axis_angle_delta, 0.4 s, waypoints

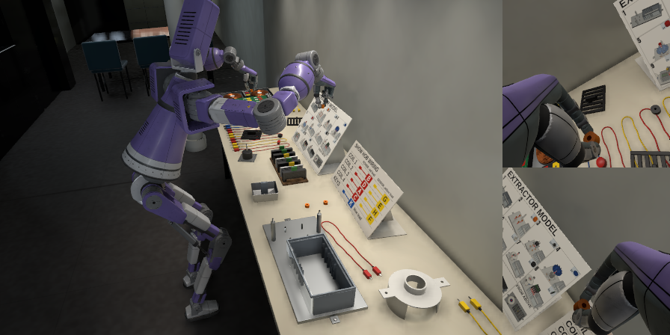R 543 -316 365, 0 0 -100, 99 16 0, 4, tips 16 34 124, 16 60 125, 7 45 62, -10 43 56. L 540 324 271, -1 0 -100, -99 15 1, 4, tips 17 -33 124, 17 -59 126, 6 -45 63, -10 -43 56. Base. Camera -330 -1440 883, 37 79 -49, 89 -46 -6

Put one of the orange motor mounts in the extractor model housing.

right position: -0.1 -0.1 0.0; rotation: 0.83 -0.56 0.02 0.1; gripper: 0.0; thumb: 0.2 1.6 -0.5; index: 0.2 -1.5 -0.6; middle: 0.0 0.0 0.0; ring: 0.0 0.0 0.0
left position: -0.1 -0.1 0.1; rotation: 0.57 -0.82 0.10 0.1; gripper: 0.0; thumb: 0.2 -1.6 -0.6; index: 0.2 1.7 -0.6; middle: 0.0 0.0 0.0; ring: 0.0 0.0 0.0
base: -5.3 -6.1 -7.8
